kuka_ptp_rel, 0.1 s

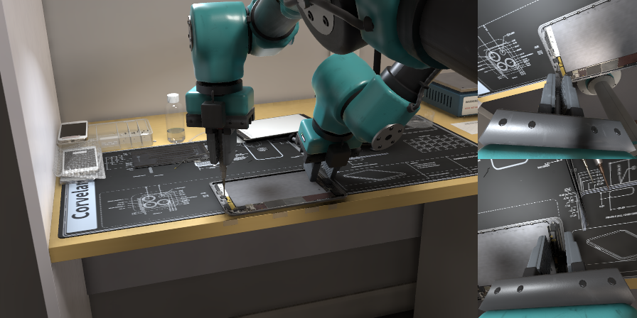R joints -7 64 88 -88 29 100, 809 -116 22, 45 -14 -88, -29 -96 0, 24. L joints -15 76 42 -21 69 -23, 832 63 83, 0 0 -100, -72 -70 0, 10. Camera 123 465 393, 80 -48 -37, -53 -85 -4

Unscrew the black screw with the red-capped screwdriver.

R: GRIP(0.4)
L: PTP_REL {A1 -0.07, A2 -0.01, A3 0.15, A4 0.02, A5 -0.08, A6 -11.06}
L: GRIP(0.0)
